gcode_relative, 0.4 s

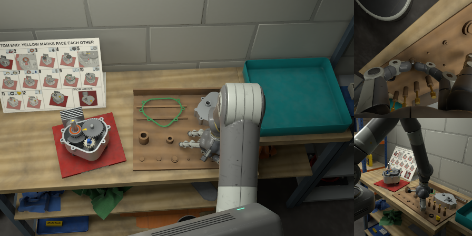R 517 -109 33, 1 0 -100, 74 68 0, 6, tips 0 -16 158, 30 125 156, 0 13 160, -30 125 156. Base. Camera -160 240 1441, 52 -15 -84, -21 -98 4

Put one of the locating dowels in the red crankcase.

G91 G1 X0.0 Y0.0 Z0.0 A0.0 B0.0 C0.0 S0.0
M100 (thumb) 0.0 3.1 0.1
M100 (middle) 0.0 -4.0 0.1
